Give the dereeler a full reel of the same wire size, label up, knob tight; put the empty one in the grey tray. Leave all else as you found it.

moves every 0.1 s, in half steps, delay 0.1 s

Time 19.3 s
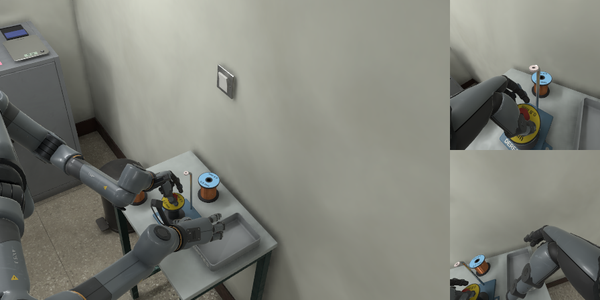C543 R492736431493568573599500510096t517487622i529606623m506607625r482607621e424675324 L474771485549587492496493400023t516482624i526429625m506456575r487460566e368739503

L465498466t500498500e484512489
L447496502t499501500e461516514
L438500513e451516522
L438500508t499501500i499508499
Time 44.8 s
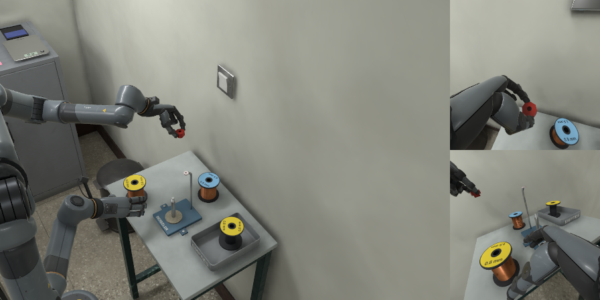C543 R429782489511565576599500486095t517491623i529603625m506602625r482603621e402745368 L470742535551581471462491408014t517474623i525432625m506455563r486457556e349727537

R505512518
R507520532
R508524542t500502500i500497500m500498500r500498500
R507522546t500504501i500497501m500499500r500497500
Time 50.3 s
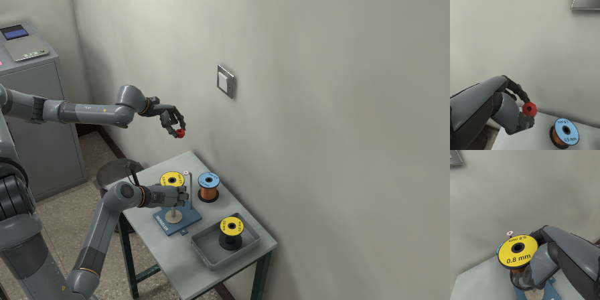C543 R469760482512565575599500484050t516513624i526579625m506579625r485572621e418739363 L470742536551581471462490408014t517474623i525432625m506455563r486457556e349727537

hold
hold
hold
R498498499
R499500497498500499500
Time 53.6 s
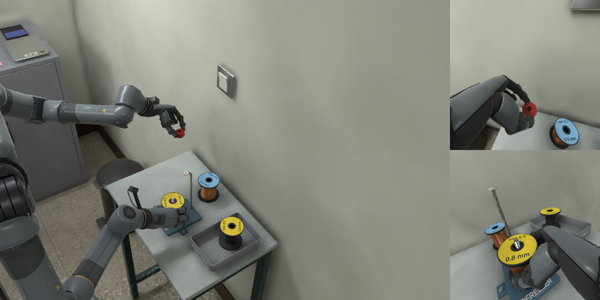C543 R469785482512565575599500484056t517510624i527583625m506583625r485574620e413742366 L470742536551581471462491408014t517474623i525432625m506455563r486457556e349727537

R501498488t500496500i501506500m500505500r499516500 L500502493500498500500
R498496479t499497500r499515500 L499508480499494502500
R494492469t499495500i500504500m500505500r499508500 L495516458501486503500
R494488459t500494500i500504500m500506500 L492524434502478504500
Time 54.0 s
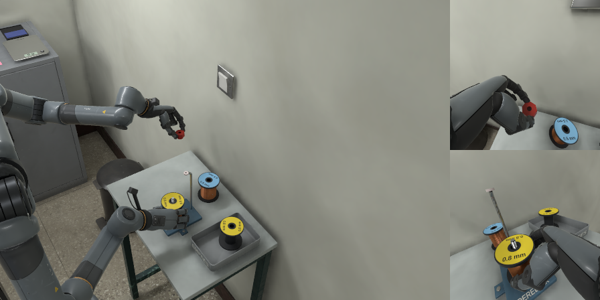C543 R468785479512566575599500484067t517505624i527589625m506588625r483591621e412742363 L470743534551581471464490407014t517474623i525432625m506455563r486457556e349728536

R494478452500498500500t500495500i500504500e498474450 L492530414502472504500
R497466444500494500500t500493500i501506500m500507500r500504500e505464440 L491534404501470506500
R509454438500488500500m500505500e516448428 L492536399501468506500
R521442434497482501500t500493500i501507500m500507500r499506500e535428422 L493536401501466506500
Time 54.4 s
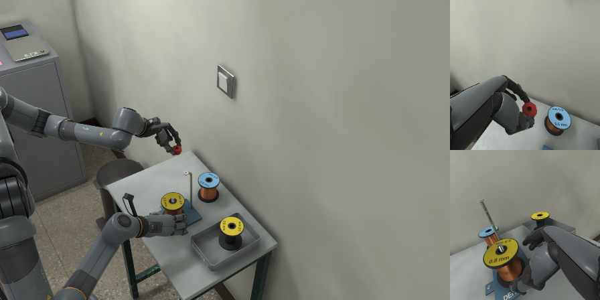C543 R467780469511566575599500486080t517499624i528595625m506595625r483595621e411736353 L468749517553583482483490402014t517474623i525432625m506455563r486457556e355734525

R536436430497478501500e549404419 L492536402503468507500
R551438426497474501500t500495499i500505499m500506500r499506500e552386424 L491538401503468507500
R557442428497474501500t500496499i500503499m500505500r500505500e548380438 L493536405501468506500
R558446431497474501500t500496499i500503499m500504500r500505500e537384453 L496534414501470506500
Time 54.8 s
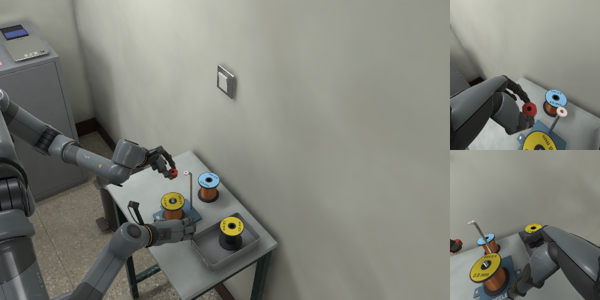C543 R474767454499567574600500502094t516491623i529602625m506602625r482602621e420717336 L466758496552585497509491401014t517474623i525432625m506455563r486457556e365739509

R548456441498478499500i500503499m500503500e524402468 L500530437501478503500
R534470458498486499500e514434483 L505524465501486503500
R519482476 L509518487
R507492493500498500500 L509510501499498502500
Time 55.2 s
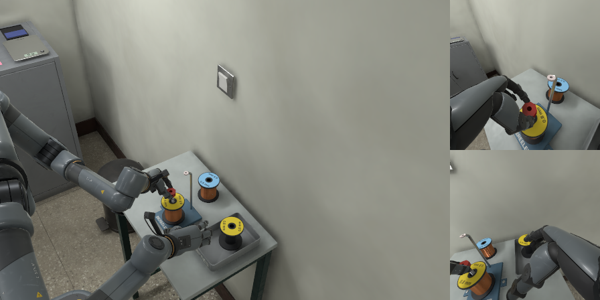C543 R483759442488568572599500517096t516488622i529606624m506606625r482607621e426696329 L466764483550586506525492404014t517474623i525432625m506455563r486457556e372739495

L507504505
hold
L500500500
hold
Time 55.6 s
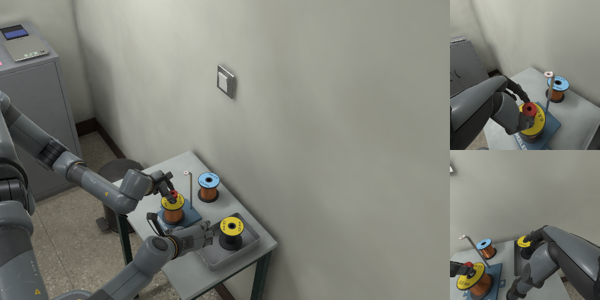C543 R485757440486568572598500519096t516488622i529606623m506607625r482607621e426694328 L468766482549587507527492404014t517474623i525432625m506455563r486457556e373738494

hold
hold
R500500500
R503502499
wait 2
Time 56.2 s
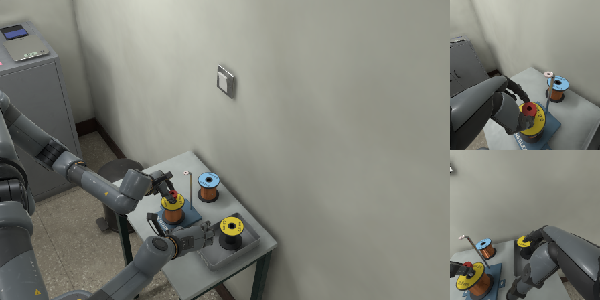C543 R485757440486568572598500519096t516488622i529606623m506607625r482607621e426695328 L468766482549587507527492404014t517474623i525432625m506455563r486457556e373738495

hold
L498500499501500498500
L498500499501500496500
L498502499501500496500
L500504500501500496500
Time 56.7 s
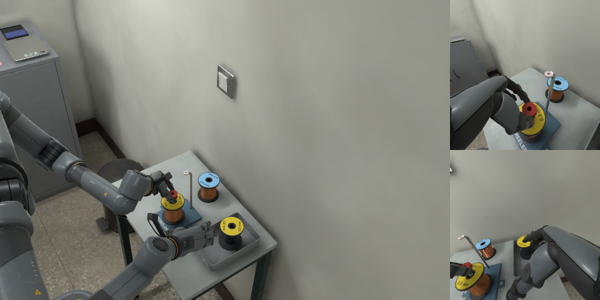C543 R485757440486568572598500519096t516488622i529606623m506607625r482607621e427695328 L468766482550586507527492404014t517474623i525432625m506455563r486457556e372739495

L500508500
L499510502
L499508502
L500506500
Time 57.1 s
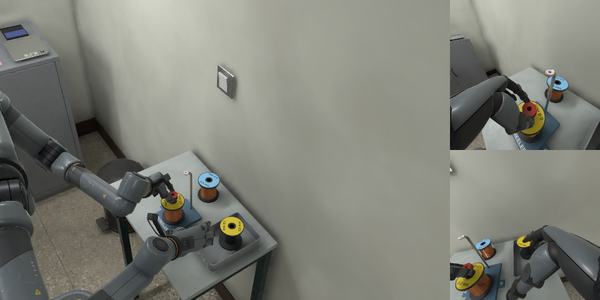C543 R485757440486568572598500519096t516488622i529606623m506607625r482607621e427695328 L468767482552585507527492404014t517474623i525432625m506455563r486457556e372739495

L500504500
L500504500500502500500
L501502503500514500500
L500502507500534500500e477502547
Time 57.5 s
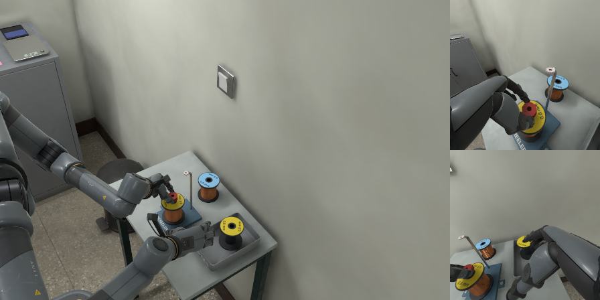C543 R485757440486568572598500519096t516488622i529606623m506607625r482607621e427695328 L467768482552585507526492404014t517474623i525432625m506455563r486457556e371739495

L499502512500564500500
L501502516500588500500e441490613
L503502517500600500500e441474624
L506502516500602500500t500491498e451456617
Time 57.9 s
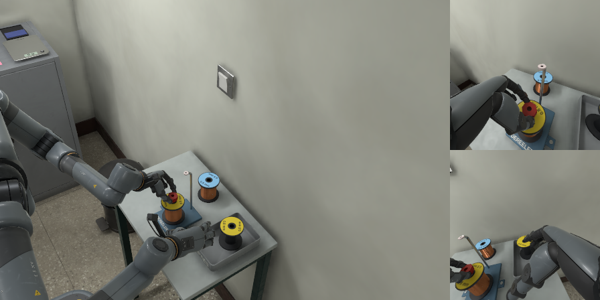C543 R485757440486568572598500519096t516488622i529606623m506607625r482607621e426695328 L467768483550585485483493402014t517474623i525432625m506455563r486457556e362739511

L510502514500602500500e468440606
L511502512499594502500e488430594
L506500509500560500500e501450559
hold
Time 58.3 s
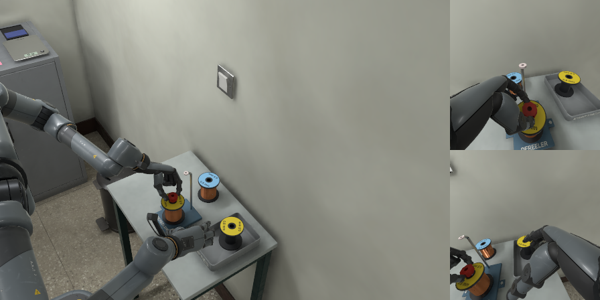C543 R485757440486568572598500519096t516488622i529606623m506607625r482607621e426695328 L468768484526586456421493439014t517474623i525432625m506455563r486457556e356727534

hold
L499502502499500502500
hold
hold
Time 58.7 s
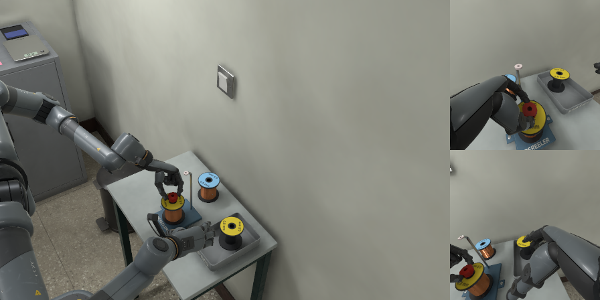C543 R485757440486568572598500519096t516488622i529606623m506607625r482607621e427695328 L468768485522586453416493447014t517475623i525432625m506455563r486457556e356725537

L500504500502500501500t500493499i499507498
L499506497503494502500t500498500i500502500
L495506497502464504500t500501500i500499500
L492504494501432503500t500501500i500499500
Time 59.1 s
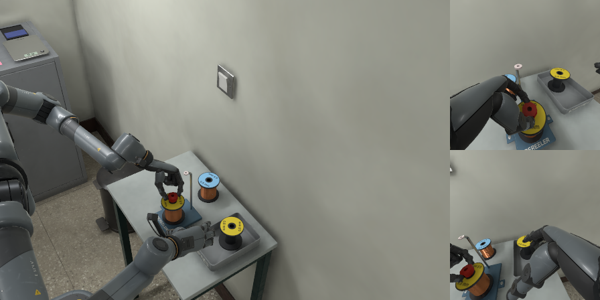C543 R485757440486568572598500519096t516488622i529606623m506607625r482607621e427695328 L469769485522586454417493445015t517475624i525432625m506455563r486457556e357725536

L492500490502416501500t500502500i500498500e517554419
L494498488503412499500t501500500i500501500e534544412
L496500488503412499500t500502500i500499500e544536401
L493502485500418500500t501501500e544526401
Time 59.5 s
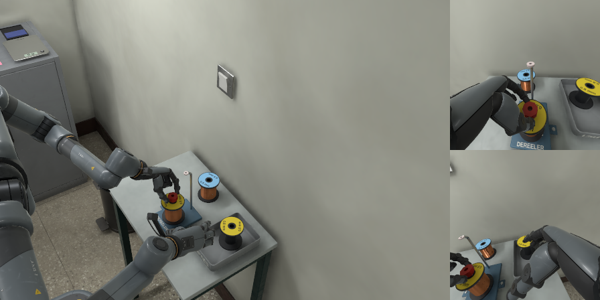C543 R485757440486568572598500519096t516488622i529606623m506607625r482607621e427695328 L467769484542587473458492410018t516477624i526430625m506455563r486457556e360736521

L470502479500448500500e514518437
L453500477t500501500m500500502r500501502
L484498484
L532500493i500503500
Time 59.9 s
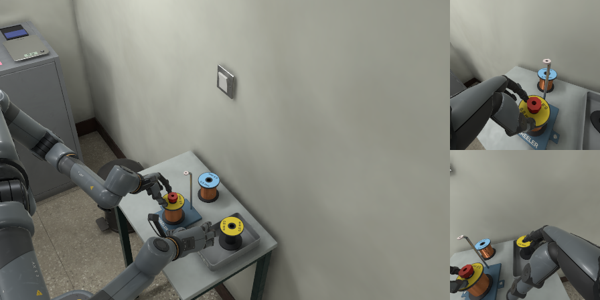C543 R486758440486568572598500519096t516488622i529606623m506607625r482607621e427695328 L462770481549587491496492400020t517478624i526427625m506455564r486458556e363740507

L558500487i500501500m500501501r500500501
L564500478500500500500i500504499
L549502510i499508499
L523500548i499508499e505490528
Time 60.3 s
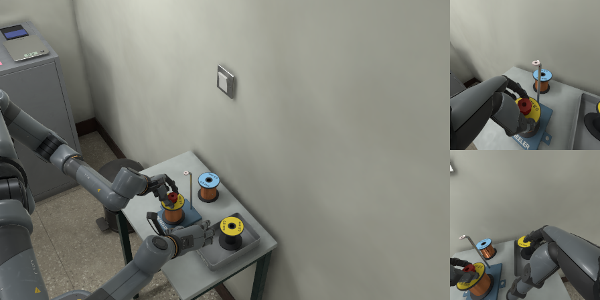C543 R485757441486568572598500519096t516488622i529606623m506607625r482607621e427695328 L471770479549587492497492400022t517479624i526425625m506456566r487458558e370738503

L481498548i500501500m500500504r500501503
L451496525i500498500m500500506r500501505
L441500518m500500506r500501505
R498500499 L443500519t498493499r500500504
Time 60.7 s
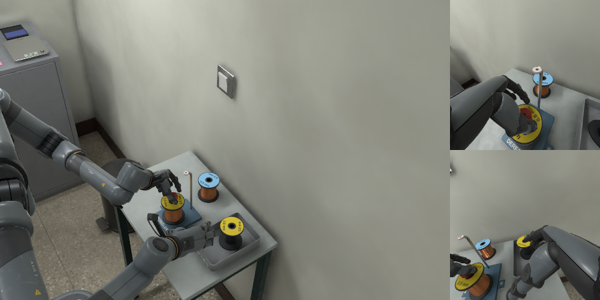C543 R485757440486568572598500518096t516488622i529606623m506607625r482607621e426695328 L470770486550586491496492400025t519485624i526430625m506456569r487459561e367738508

R499500502 L456500486t499490499r500500502
L476502450t500493499e500506478
L513502453t500499500m500500501r500500501
R502500497 L548500477m500500502r500500502
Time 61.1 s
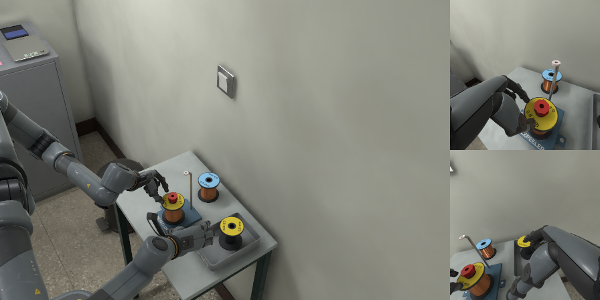C543 R485757441486568572598500519096t516488622i529606623m506607625r482607621e427695328 L460770483550586491496492400019t517478623i526429625m506456572r487459565e361741508

R502500497 L560500483
L560500481t500501500
R501502498 L545500512i499508500
L522498549i499507500e502490528
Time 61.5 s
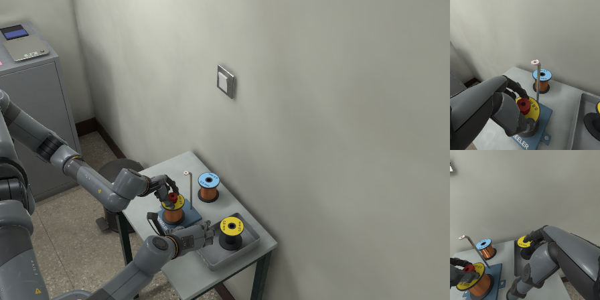C543 R485757441486568572598500519096t516488622i529606623m506607625r482607621e427695328 L471770479549587492497492400022t517478624i526424625m506456574r487459566e370738502

L484500545i500501500
L451498525
L440500519
R497498501 L442500521t498494499i500499500
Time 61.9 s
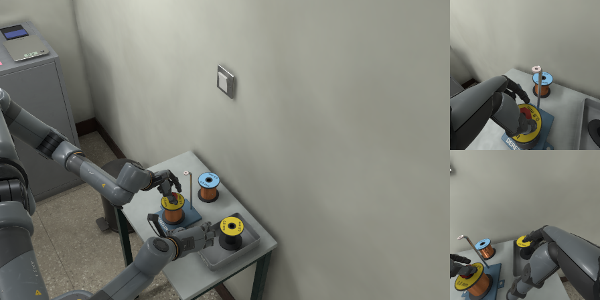C543 R486758440486568572598500518096t516488622i529606623m506607625r482607621e426695328 L470770485549586491496492400025t518485624i526429625m506456574r487459567e367738507

R498498503 L455500488t499490499
L476502450t500493499e499508480
L516502453t500498500e527498475
R503502495 L548500477t500501500m500500501e544488479
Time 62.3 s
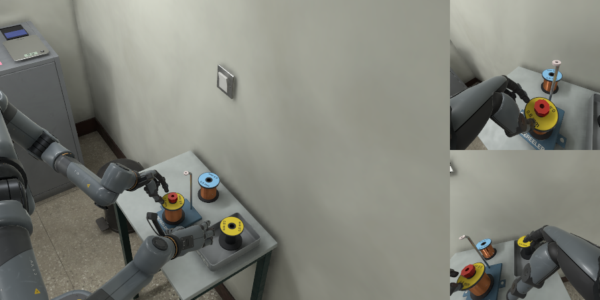C543 R485757441486568572598500519096t516488622i529606623m506607625r482607621e427695328 L460770483550586491496492400019t517478623i526428625m506456574r487459567e361741508

L557500484
L557500481
L545500512i499508499
R499500497 L525498549i499507499
